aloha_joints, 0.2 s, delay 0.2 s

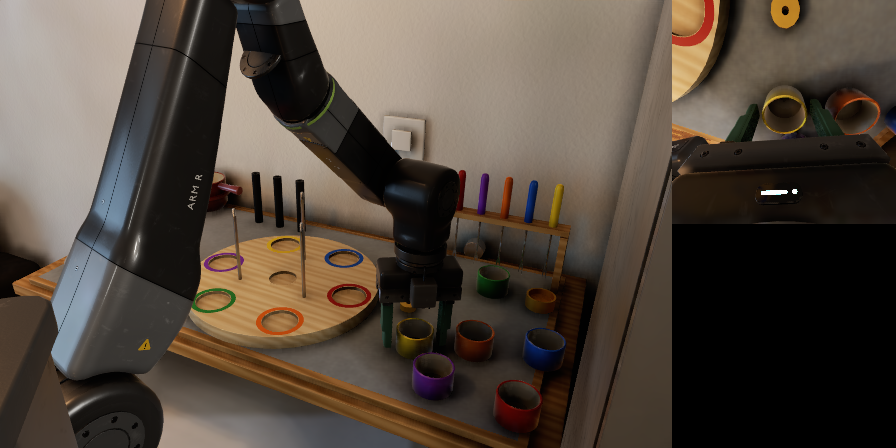R joints 56 36 97 0 47 -45, 253 -402 36, 0 0 -100, -18 -98 0, 68. Torso joints 462. Base. Camera -337 -146 511, 88 -21 -42, -23 -97 -1
[0.976, 0.621, 1.695, -0.001, 0.829, -0.794, 0.62, 0.462, 0.000, 0.000, 0.000]

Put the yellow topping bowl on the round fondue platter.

[0.977, 0.621, 1.694, 0.000, 0.830, -0.795, 0.44, 0.462, 0.000, 0.000, 0.000]
